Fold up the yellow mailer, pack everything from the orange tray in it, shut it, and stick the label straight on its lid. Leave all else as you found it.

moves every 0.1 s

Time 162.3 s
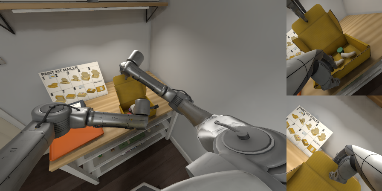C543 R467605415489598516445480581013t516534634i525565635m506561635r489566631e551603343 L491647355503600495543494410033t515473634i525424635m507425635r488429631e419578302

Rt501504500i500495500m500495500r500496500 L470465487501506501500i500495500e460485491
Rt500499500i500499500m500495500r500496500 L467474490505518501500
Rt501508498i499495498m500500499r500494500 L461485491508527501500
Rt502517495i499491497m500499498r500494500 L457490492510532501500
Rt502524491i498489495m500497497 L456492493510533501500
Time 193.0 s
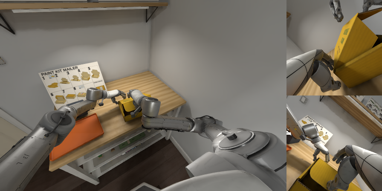C543 R483624367479589540457455579066t512509634i525591635m506591635r489592631e587623317 L456654399531593518421536451044t514479634i524419635m507420635r488419631e419587299

R497511504497500498500t500501500 Li501500500
R496510506496500497500
R496509506495500497500
R497505504t500502501
Rt500503501
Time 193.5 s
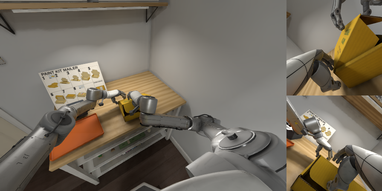C543 R482630370482593533456463582067t512508634i525591635m506591635r489592631e585622319 L456654399531593518421536451044t514479634i525419635m507420635r488419631e419587298

hold
Rt501504500
R499500499500500500500
R498503502498500499500
R497506505496500498500t501504500
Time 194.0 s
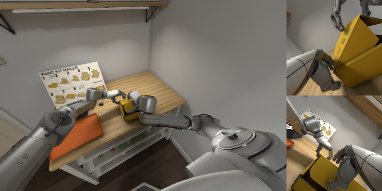C543 R482631371483594531456465582066t512509634i525591635m506591635r489592631e584622319 L456654399531593518421536451044t514479634i525419635m507420635r488419631e419587299

R495507507494500496500e492492512
R494507507493500495500e490491514 Li500501500
R494506507492500495500t501504499e488491515
R495507505492500496500e489493512
R496508502498500499500
